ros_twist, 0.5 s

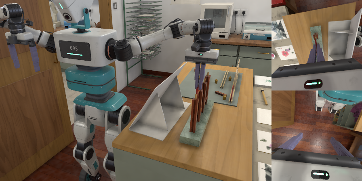R 346 -135 328, 0 0 -100, 0 100 0, 128. L 106 647 255, 0 0 -100, -1 -100 0, 5. Base. Camera 1038 797 663, -81 -40 -42, -43 90 -3

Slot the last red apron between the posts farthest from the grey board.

right_twist: {linear: {x: 0.000, y: 0.000, z: 0.000}, angular: {x: 0.00, y: 0.00, z: 0.00}}
right_gripper: {position: 0.128}
left_twist: {linear: {x: 0.001, y: 0.000, z: -0.037}, angular: {x: 0.00, y: 0.00, z: 0.00}}
left_gripper: {position: 0.000}
cmd_vel: {linear: {x: 0.000, y: 0.000}, angular: {z: 0.000}}
